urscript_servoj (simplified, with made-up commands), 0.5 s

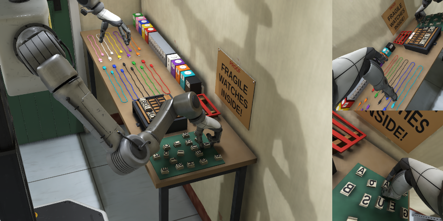R joints 27 35 -47 97 16 -71 59, 638 -214 17, -7 0 -100, 100 -7 -7, 15, tips 15 28 134, 16 72 135, 7 47 80, -11 43 71. L joints 12 106 -32 127 -102 28 -161, 425 359 238, 0 0 -100, -91 42 0, 104, tips 9 10 133, 25 -112 135, 6 -113 135, -11 -113 131. Torso joints 820. Base. Camera 38 -1388 1048, 29 78 -56, 94 -34 0
right: servoj([0.4693, 0.6122, -0.8246, 1.6986, 0.2714, -1.2306, 1.0233])
right: rq_move(218)
right: set_thumb([0.015, 0.028, 0.134])
right: set_index([0.016, 0.072, 0.135])
right: set_middle([0.007, 0.047, 0.080])
right: set_ring([-0.011, 0.043, 0.071])
left: servoj([0.2022, 1.8420, -0.5542, 2.2181, -1.7717, 0.4949, -2.8172])
left: rq_move(0)
left: set_thumb([0.009, 0.010, 0.133])
left: set_index([0.025, -0.112, 0.135])
left: set_middle([0.006, -0.113, 0.135])
left: set_ring([-0.011, -0.113, 0.131])
set_torso([0.820])
set_base([0.000, 0.000, 0.0000])

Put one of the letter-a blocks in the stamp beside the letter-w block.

right: servoj([0.4691, 0.6122, -0.8250, 1.6981, 0.2713, -1.2296, 1.0233])
right: rq_move(232)
right: set_thumb([0.015, 0.032, 0.134])
right: set_index([0.017, 0.071, 0.135])
set_base([0.000, 0.000, 0.0004])
